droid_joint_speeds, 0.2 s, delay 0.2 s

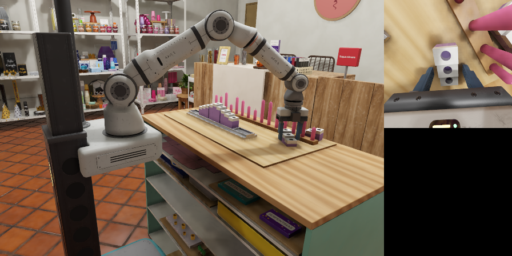R joints 27 53 76 0 52 95, 644 -296 37, 0 0 -100, 85 -53 0, 62. Torso joints 536. Base. Camera -263 -933 409, 53 79 -31, 83 -55 1

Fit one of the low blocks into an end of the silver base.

[0.00, 0.00, 0.00, 0.00, 0.00, 0.00, 0.90, 0.000, 0.000, 0.000, 0.00]
